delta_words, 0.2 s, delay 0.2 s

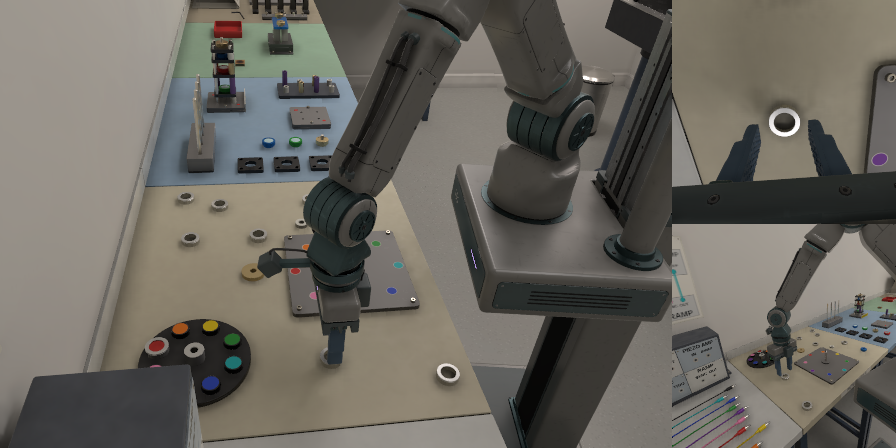R 24 599 551, 0 100 0, -14 0 99, 44. Base. Camera 1490, 3 58 81, 100 -5 0

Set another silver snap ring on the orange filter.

R down 17 away 1 B500500500
